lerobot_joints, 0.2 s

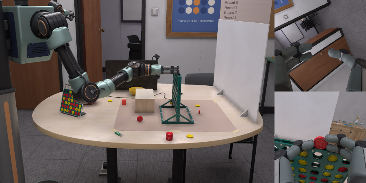R joints 10 17 96 -56 -47 145, 638 -491 269, 73 -68 0, -67 -72 21, 23, tips 0 -21 130, 12 17 130, -12 20 131. L joints 40 33 119 1 -100 -1, 603 462 488, 76 50 -42, -57 19 -80, 32, tips 0 25 130, 12 -24 131, -12 -24 131. Torso joints 698. Base. Camera -554 -1341 570, 69 67 -28, 70 -72 0
{"right_j1.pos": 10.2, "right_j2.pos": 17.3, "right_j3.pos": 96.3, "right_j4.pos": -56.4, "right_j5.pos": -47.3, "right_j6.pos": 145.4, "right_grip.pos": 18, "right_thumb_x.pos": 0.0, "right_thumb_y.pos": -21.3, "right_thumb_z.pos": 130.1, "right_index_x.pos": 11.5, "right_index_y.pos": 17.0, "right_index_z.pos": 129.6, "right_middle_x.pos": -11.5, "right_middle_y.pos": 19.8, "right_middle_z.pos": 131.0, "left_j1.pos": 39.9, "left_j2.pos": 32.7, "left_j3.pos": 118.6, "left_j4.pos": 0.6, "left_j5.pos": -100.2, "left_j6.pos": -1.2, "left_grip.pos": 25, "left_thumb_x.pos": 0.0, "left_thumb_y.pos": 24.9, "left_thumb_z.pos": 129.7, "left_index_x.pos": 11.5, "left_index_y.pos": -23.8, "left_index_z.pos": 130.7, "left_middle_x.pos": -11.5, "left_middle_y.pos": -23.9, "left_middle_z.pos": 131.0, "t1.pos": 697.5, "forward.pos": 0.0, "left.pos": 0.0, "turn_left.pos": 0.0}

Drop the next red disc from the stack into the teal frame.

{"right_j1.pos": 10.2, "right_j2.pos": 17.4, "right_j3.pos": 96.6, "right_j4.pos": -56.0, "right_j5.pos": -47.5, "right_j6.pos": 145.0, "right_grip.pos": 18, "right_thumb_x.pos": 0.0, "right_thumb_y.pos": -22.3, "right_thumb_z.pos": 130.1, "right_index_x.pos": 11.5, "right_index_y.pos": 18.0, "right_index_z.pos": 129.6, "right_middle_x.pos": -11.5, "right_middle_y.pos": 20.8, "right_middle_z.pos": 131.0, "left_j1.pos": 39.9, "left_j2.pos": 32.7, "left_j3.pos": 118.6, "left_j4.pos": 0.6, "left_j5.pos": -100.2, "left_j6.pos": -1.2, "left_grip.pos": 25, "left_thumb_x.pos": 0.0, "left_thumb_y.pos": 25.6, "left_thumb_z.pos": 129.0, "left_index_x.pos": 11.5, "left_index_y.pos": -23.2, "left_index_z.pos": 130.6, "left_middle_x.pos": -11.5, "left_middle_y.pos": -23.6, "left_middle_z.pos": 130.9, "t1.pos": 697.5, "forward.pos": 0.1, "left.pos": 0.2, "turn_left.pos": 0.0}
